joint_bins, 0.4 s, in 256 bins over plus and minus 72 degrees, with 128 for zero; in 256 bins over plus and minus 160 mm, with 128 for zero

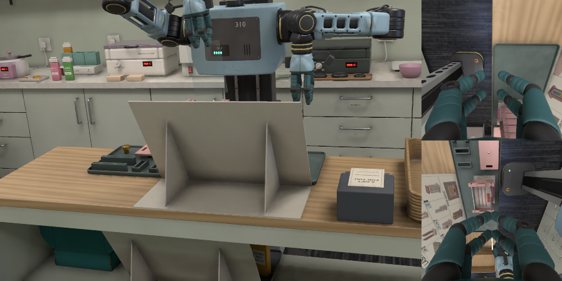R joints 121 23 -87 94 -57 96 77, 390 -11 355, -1 11 -99, -100 1 1, 0, tips 19 -6 130, 19 6 130, -19 6 130, -19 -6 130. L joints 88 81 -79 137 -84 96 56, 334 270 176, 0 0 -100, 100 0 0, 19, tips 19 18 131, 19 -18 131, -19 -17 131, -19 17 131. Torso joints 730. Base. Camera 1896 513 555, -90 -31 -30, -30 95 -7

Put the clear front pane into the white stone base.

126 130 127 132 126 125 129 1 128 128 128 128 128 128 128 128 128 128 128 128 128 128 128 128 128 128 128 45 128 128 128 128 128 128 128 128 128 128 128 128 128 128 128 128
